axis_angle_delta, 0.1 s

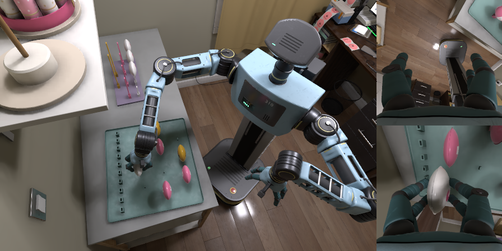R 616 -219 187, 23 -14 -96, -82 51 -27, 33, tips 19 -24 131, 19 25 131, -19 25 131, -19 -24 131. L 345 224 320, 0 0 -100, 0 -100 0, 112, tips 19 66 131, 19 -66 131, -19 -66 131, -19 66 131. Base. Camera 739 181 1157, -38 -35 -86, -72 70 3

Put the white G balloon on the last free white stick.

right position: -3.0 -5.5 2.7; rotation: 0.37 0.78 0.51 0.6; gripper: 1.7; thumb: 0.0 0.7 -0.2; index: 0.0 -1.3 -0.4; middle: 0.0 -1.4 -0.4; ring: 0.0 1.3 -0.4
left position: 0.0 -0.1 0.0; rotation: 0.98 -0.21 -0.02 0.1
base: 0.0 0.0 0.0
